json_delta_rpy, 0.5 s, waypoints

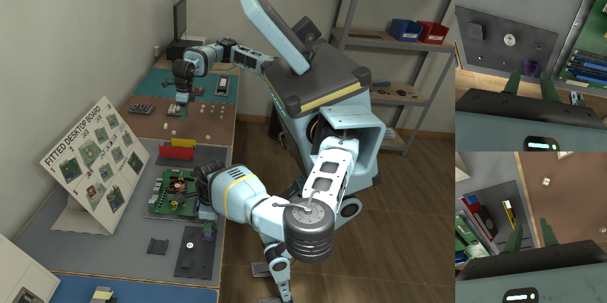R 474 -275 131, 0 0 -100, -21 -98 0, 36. L 414 277 45, -1 1 -100, -21 -98 -1, 38. Base. Camera 492 896 764, -15 -81 -57, -99 14 7

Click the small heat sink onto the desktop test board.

{"right": {"position": {"x": 0.1, "y": 0.0, "z": -0.2}}, "left": {"position": {"x": 0.7, "y": -0.1, "z": -22.5}, "rotation": {"roll": -0.4, "pitch": -0.2, "yaw": -0.5}}}
